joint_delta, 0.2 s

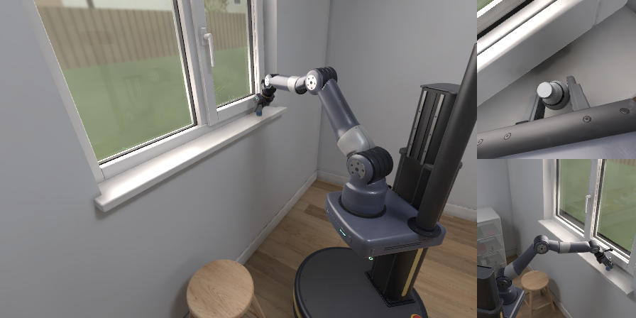R joints 71 50 41 5 50 -8, 315 -694 1021, 27 -58 -77, -90 -43 0, 35. Torso joints 416. Camera 569 665 1395, -7 -89 -45, -99 12 -8

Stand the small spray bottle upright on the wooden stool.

R495471523495505508496
